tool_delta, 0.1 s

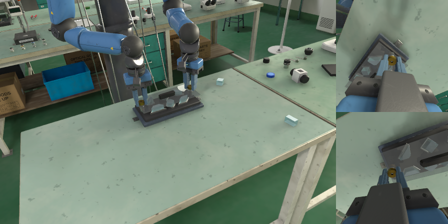R -144 520 831, 0 100 0, 95 0 30, 24. L 57 520 928, 0 100 0, 83 0 -55, 23. Base. Camera 596, -4 57 82, 100 7 0

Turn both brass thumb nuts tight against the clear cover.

R500500500500500553491 L500500500500500552491 B500500500
